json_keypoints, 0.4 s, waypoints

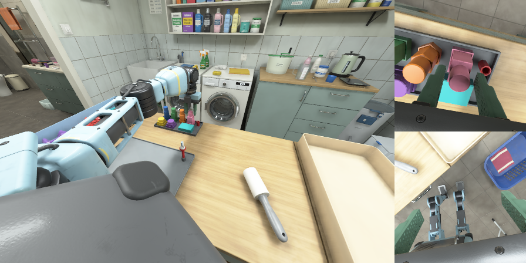R 388 -191 343, 0 0 -100, 0 -100 0, 110. L 604 580 85, 0 0 -100, 45 -89 0, 41. Base. Head 47 38. Camera 177 63 470, 53 58 -62, 73 -68 0
{"right": {"points": [387.7, -191.0, 463.2, 387.7, -126.1, 343.1, 387.7, -256.1, 343.2]}, "left": {"points": [604.0, 579.8, 205.5, 618.3, 553.0, 85.5, 590.7, 607.4, 85.5]}, "base": [0.0, 0.0, 0.000], "head": [0.824, 0.665]}

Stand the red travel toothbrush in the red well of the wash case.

{"right": {"points": [387.2, -191.1, 463.3, 387.1, -126.0, 343.3, 387.2, -256.0, 343.3]}, "left": {"points": [600.5, 577.8, 222.6, 614.8, 550.8, 102.6, 587.1, 605.2, 102.6]}, "base": [-0.1, 0.1, 0.000]}
